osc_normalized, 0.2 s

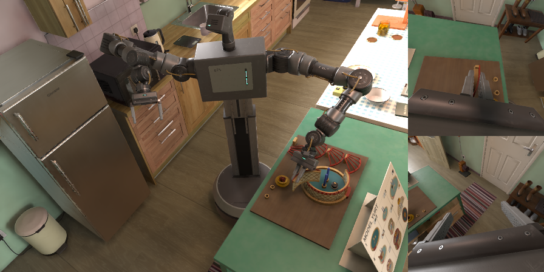R 445 -385 537, 76 14 -64, 35 -91 21, 110. L 558 271 213, 55 -44 -71, -63 -78 0, 11. Base. Camera 1461 110 1437, -69 -17 -70, -9 98 -15

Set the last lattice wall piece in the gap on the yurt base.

[0.000, 0.000, 0.000, 0.000, 0.000, 0.000, -1.00, -0.233, 0.176, 0.066, -0.002, -0.004, -0.222, 0.99, 0.000, 0.000, 0.000]
